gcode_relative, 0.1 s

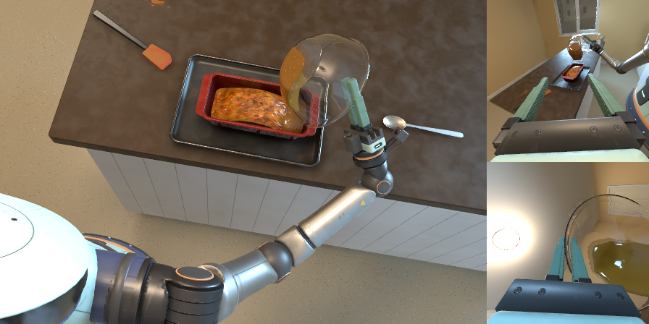R 504 -459 1200, 58 48 65, 49 43 -76, 10. L 347 201 1234, 44 -88 -16, -90 -44 -3, 80. Camera -8 -280 1995, 37 0 -93, 16 -99 6

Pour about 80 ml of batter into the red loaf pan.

T1 G91 G1 X-0.1 Y-2.3 Z-1.2 A0.9 B0.0 C0.0 S0.0
